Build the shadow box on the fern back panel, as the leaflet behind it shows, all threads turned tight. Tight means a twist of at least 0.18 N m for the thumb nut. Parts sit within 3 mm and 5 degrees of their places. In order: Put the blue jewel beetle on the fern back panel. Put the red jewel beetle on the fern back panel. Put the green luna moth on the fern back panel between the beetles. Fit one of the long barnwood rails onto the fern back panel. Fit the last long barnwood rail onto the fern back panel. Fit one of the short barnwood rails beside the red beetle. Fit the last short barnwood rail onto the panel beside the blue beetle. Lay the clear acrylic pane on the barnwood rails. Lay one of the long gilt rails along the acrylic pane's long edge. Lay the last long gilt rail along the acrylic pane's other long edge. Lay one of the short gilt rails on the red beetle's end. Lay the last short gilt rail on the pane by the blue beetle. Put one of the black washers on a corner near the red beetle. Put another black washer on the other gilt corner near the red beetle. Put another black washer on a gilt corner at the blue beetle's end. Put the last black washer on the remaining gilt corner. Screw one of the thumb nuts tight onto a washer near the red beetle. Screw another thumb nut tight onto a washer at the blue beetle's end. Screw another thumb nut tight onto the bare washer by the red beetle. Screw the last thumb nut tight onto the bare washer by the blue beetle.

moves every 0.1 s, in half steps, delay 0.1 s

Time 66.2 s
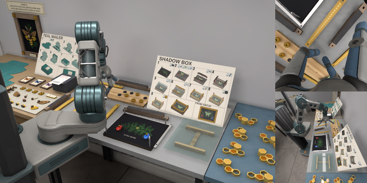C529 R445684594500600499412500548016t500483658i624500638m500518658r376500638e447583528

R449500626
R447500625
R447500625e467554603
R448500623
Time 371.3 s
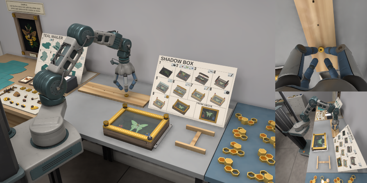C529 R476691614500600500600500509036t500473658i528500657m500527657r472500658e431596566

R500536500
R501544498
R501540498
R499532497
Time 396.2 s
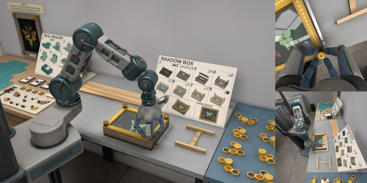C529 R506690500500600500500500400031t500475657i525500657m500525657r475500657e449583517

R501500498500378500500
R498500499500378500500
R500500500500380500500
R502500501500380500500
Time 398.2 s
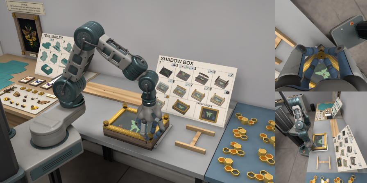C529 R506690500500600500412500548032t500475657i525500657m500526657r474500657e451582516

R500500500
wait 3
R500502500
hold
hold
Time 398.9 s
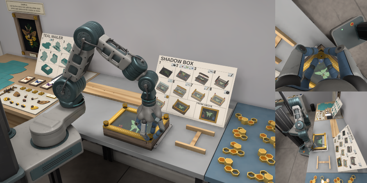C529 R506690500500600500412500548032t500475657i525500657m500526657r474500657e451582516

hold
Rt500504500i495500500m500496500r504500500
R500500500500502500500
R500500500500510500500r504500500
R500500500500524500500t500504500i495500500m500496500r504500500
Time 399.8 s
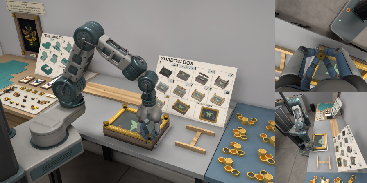C529 R506690500500600500448500585022t500479658i521500658m500520658r480500658e450582516

R500502500500622500500t500513493i478500489m500481489r519500489e496510505
R500500500500622500500t500515492i477500487m500479488r522500487
R500500500500622500500
R500500500500622500500t500513493i478500488r521500488
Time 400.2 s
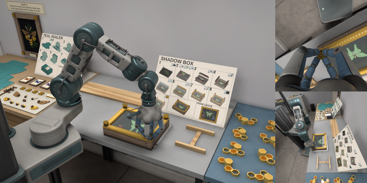C529 R506691500500600500543500590018t500481657i519500657m500518657r481500657e450583516

R500498500500622500500
R500500500500622500500
R500500500500622500500
R500498500500622500500
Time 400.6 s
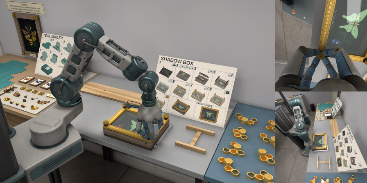C529 R506691500500600500594500534018t500481656i518500657m500518657r481500657e450583516

R500500500500622500500
R500500500500622500500
R500498500500622500500
R500500500500622500500
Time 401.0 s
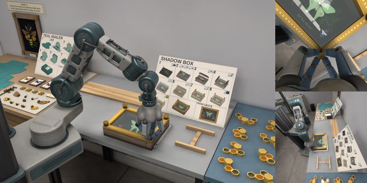C529 R506691500500600500585500448018t500481656i518500657m500518657r481500657e450583516

R500500500501622498500
R499500502501622498500e495508502
R499500502500622500500
R500498500500620500500
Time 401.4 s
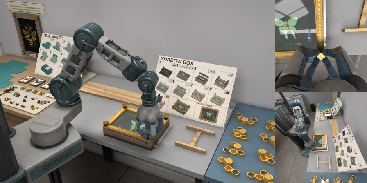C529 R506691500500600500513500401018t500481656i518500657m500519657r481500657e450583517

R500500500500620500500
R500498500500622500500
R500498500500622500500
R500500500500622500500
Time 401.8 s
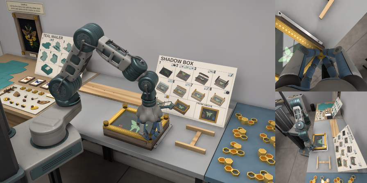C529 R506691500500600500432500427018t500481656i518500657m500519657r481500657e450584517

R500498500500622500500
R500498500500614500500
R500498500500574500500
hold
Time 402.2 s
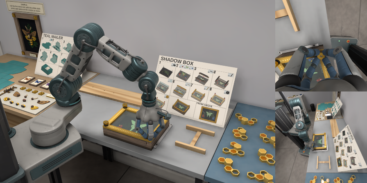C529 R506691500500600500400500501018t500481656i518500657m500519657r481500657e450583517

Rt500511495i482499490m501483491r518499490
Rt500508496i485499492m501487493r514499492
Ri485499493r514499492
Ri485499493r514499492
Ri485499493r515499493
Ri485499493r515499493
Ri485499493m501486493r515499493
Ri485499492m501486493r515499492
Ri485499492m501486493r515499492
Ri485499492m501486493r515499492
Rt500504498i492499496m500493496r508499496
Rt500499500i500500501m500501500r500500501
R500496500500494500500t500498500i502500500m500502500r498500500
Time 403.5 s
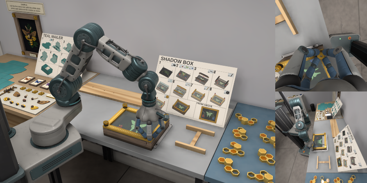C529 R506691500500600500400500506020t500480657i519500657m500519657r481500657e450583517

R500498500500486500500t500496500i504500500m500504500r496500500
R500500500500460500500
R500500500500420500500t500498500e495504502
R500500500500392500500t500499500i503500500m500502500r498500500
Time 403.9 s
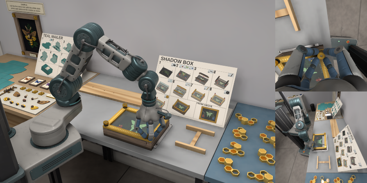C529 R506690500500600500401500484027t500476657i523500658m500523657r477500657e450583517

R500500500500382500500
R501498498500380500500t500499501
R500498500500378500500m500501501r499500500
R499500502500378500500
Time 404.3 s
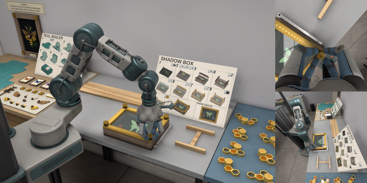C529 R506690500500600500457500410030t500475657i525500658m500524657r476500657e450583517

R500500500500378500500
R501500498500378500500
R500500500500378500500
R500500500500378500500e500504500
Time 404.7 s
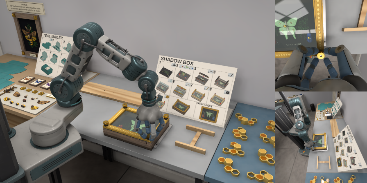C529 R506690500500600500533500406031t500475658i525500658m500525658r475500657e450583517

R500500500499380502500
R497500501499380502500
R500500500500378500500
R501500498500378500500
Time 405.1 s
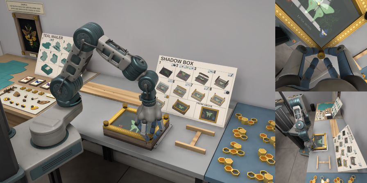C529 R506690500500600500594500466031t500475658i525500658m500525658r475500657e450583517

R500500500500378500500
R499500502500378500500
R500500500500378500500
R500500500500380500500e497502501
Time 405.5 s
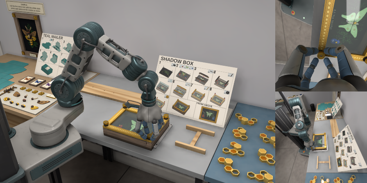C529 R506690500500600500586500552031t500475658i525500658m500525658r475500657e450582516

R500500500500380500500
R499500502498378499500
R501500498498378499500
R500500500500378500500
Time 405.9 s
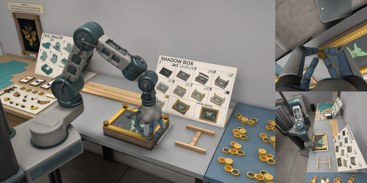C529 R506690500500600500503500600031t500475658i525500658m500525658r475500657e450582516

R500500500500378500500
R500500500500378500500
R500498500498380499500e499500502
R500498500498406499500
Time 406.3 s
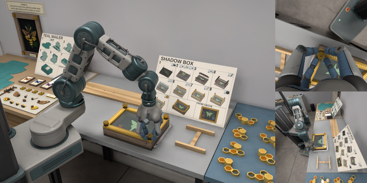C529 R506690500500600500432500573031t500475658i525500658m500525658r475500657e451582516

R500500500500452500500
hold
hold
hold
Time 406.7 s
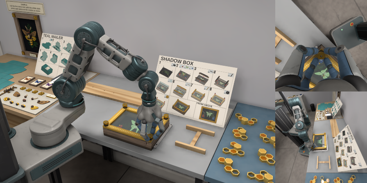C529 R506690500500600500412500548031t500475658i525500658m500525658r475500657e451582516

Rt500506500i495500500m500494500r505500500
R500500500500504500500
R500500500500510500500t500506500i495500500m500494500
R500500500500524500500t500501500i495500500m500499500r505500500
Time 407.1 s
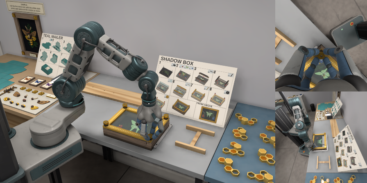C529 R506690500500600500413500550023t500479658i522500658m500521658r478500657e451582516

R500500500500560500500t500502499i498500499m500496498r502500499
R500500500500596500500t500508496i490500495m500488494r509500495
R500500500500612500500t500513494i482500491m500480490r517500491
R500500500500616500500t500516492i478500488m500476487r522500488
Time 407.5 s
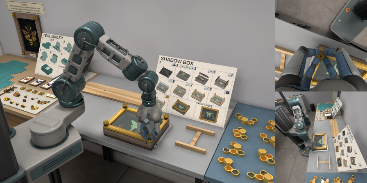C529 R506691500500600500458500591019t500481657i519500657m500519657r481500657e451582516

R500500500500616500500r521500489
R500500500500616500500r520500489e497504503
R500498500500618500500
R500498500500618500500i479500488
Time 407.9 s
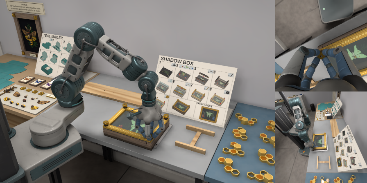C529 R506691500500600500530500595018t500482657i519500657m500519657r481500656e450582516

R500500500500616500500
R500500500500616500500
R500500500500618500500
R500500500502618501500
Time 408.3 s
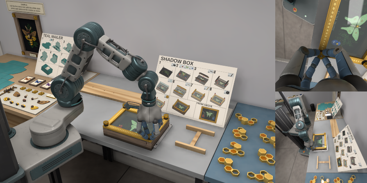C529 R506691500500600499592500540018t500482657i519500657m500519657r481500656e450582516

R500498500501616498500
R500498500500616500500e495504502
R500500500500618500500
R500498500500618500500
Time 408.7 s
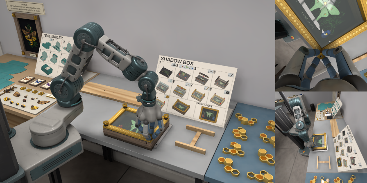C529 R506691500500600500590500457018t500482657i519500657m500519657r481500656e450583517

R500498500500616500500
R500500500500608500500
R501498498501570498500
R501498498501528498500
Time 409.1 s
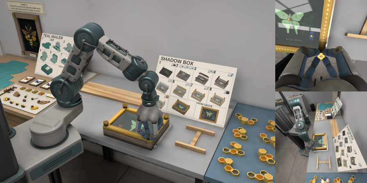C529 R506691500500600500533500406018t500482657i519500657m500519657r481500656e450583517

hold
hold
R500498500500518500500
R500498500500542500500
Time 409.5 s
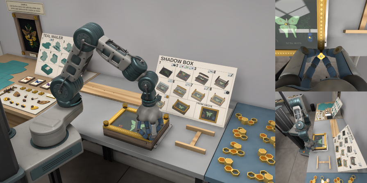C529 R506691500500600500527500404018t500482657i519500657m500519657r481500656e450583516

R500498500500572500500
R500498500500594500500
R500500500500606500500
R500500500500600500500
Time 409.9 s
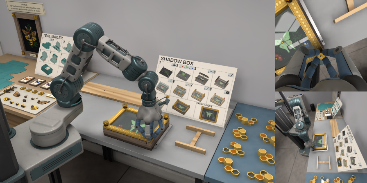C529 R506691500500600500472500404018t500482657i519500657m500519657r481500656e450583516

R500498500500564500500
R500498500500526500500
hold
hold
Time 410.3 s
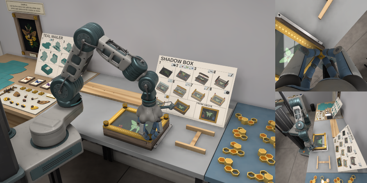C529 R506691500500600500438500422018t500482657i519500657m500519657r481500657e450583516

R500498500500502500500
R500498500500504500500
R500498500500512500500
R500498500500522500500
R500500500500538500500
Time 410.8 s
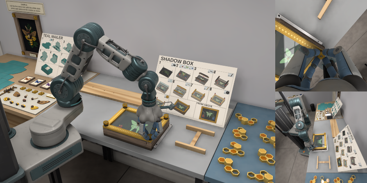C529 R506691500500600500435500424018t500482657i519500657m500519657r481500656e450583516

R500500500500550500500
R500498500500538500500
hold
hold
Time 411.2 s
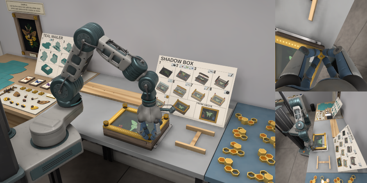C529 R506691500500600500417500444018t500482657i519500657m500519657r481500657e450583516

hold
Rt500507496i489500494m500488494r510500495
Rt500499500i501500500m500501500r499500500
Rt500498500i502500500m500502500r498500500
Rt500496500i504500500m500504500r496500500
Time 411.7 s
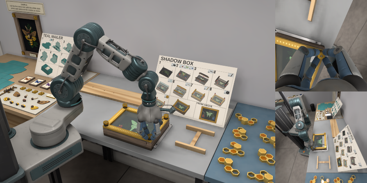C529 R506691500500600500417500444021t500480657i520500657m500520658r480500657e450583516

Rt500489500i510500500m500510500r490500500
Rt500477500i523500500m500523499r477500500
Rt500479500
Rm500515500r485500500
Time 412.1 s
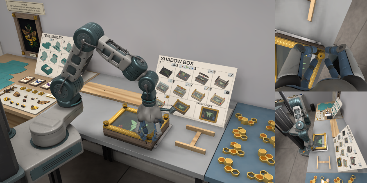C529 R506691500500600500417500445051t500464658i534500658m500535658r466500657e450583517

Rm500506500
hold
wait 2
R500490500500496500500
R499472502500490500500
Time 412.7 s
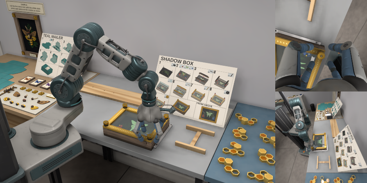C529 R506691500500600500417500445070t500455657i544500657m500544657r456500657e450583516

R496466509500468500500
R491474518500438500500e475494514
R490486524500414500500e479500515
R489492526500406500500
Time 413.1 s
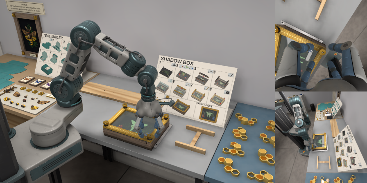C529 R505685502500600500432500426070t500455657i544500657m500544657r456500657e446581518

R489498526500404500500
R489500526500404500500
R489498528500404500500
R489498528500404500500
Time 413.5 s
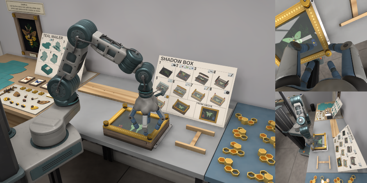C529 R503684508500600500504500400070t500455657i544500657m500544657r456500657e442580521

R489500526499402502500
R489502526499402502500
R489502528500404500500
R489500528500404500500
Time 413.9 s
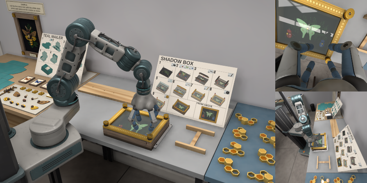C529 R500684514500600500569500427070t500455657i544500657m500544657r456500657e440579524

R489500526500404500500
R491502527500404500500
R491500527500404500500
R489500528500404500500
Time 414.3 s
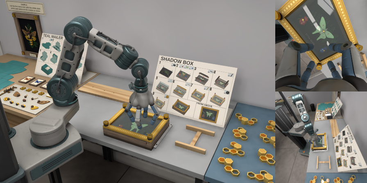C529 R498684519500600500598500481070t500455657i544500657m500544657r456500657e439579525

R489500528499404502500
R489500526499404502500e491504511
R489500526500404500500
R487500527500404500500
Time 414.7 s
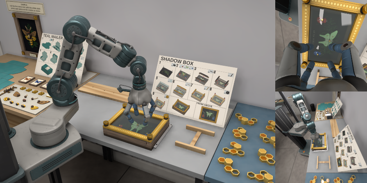C529 R496684525500600500587500549070t500455657i544500657m500544657r456500657e437578527

R489500526500404500500
R491502527500404500500
R489502526500406500500
R489500526500408500500
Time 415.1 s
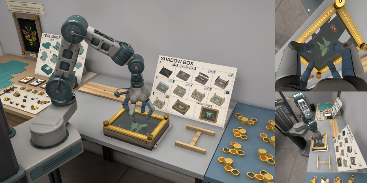C529 R494684530500600500534500594070t500455657i544500657m500544657r456500657e434578529

R492500520500422500500
R494500515500442500500
R496500509500464500500
hold
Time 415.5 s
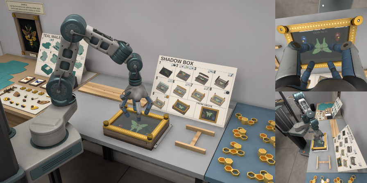C529 R492685535500600500479500598070t500455657i544500657m500544657r456500657e433578530

hold
R500500500
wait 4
R500502500
hold
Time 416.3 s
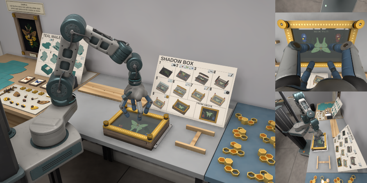C529 R492685535500600500472500596070t500455657i544500657m500544657r456500657e433577530

hold
hold
R510500519t500512500i488500500m500488500r511500500
R522500541
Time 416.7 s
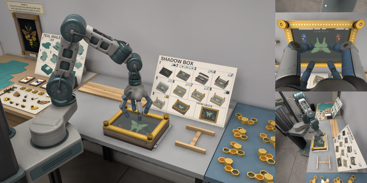C529 R492685536500600500473500596069t500456657i544500657m500544657r456500657e433578530

R538500567t500512500i488500500m500488500r511500500
R548500584t500511500i488500500m500488500r511500500
R553508593t500503499i496500499m500496499r504500499e546534540
R551520592t500511496i483500494m500483494r516500494
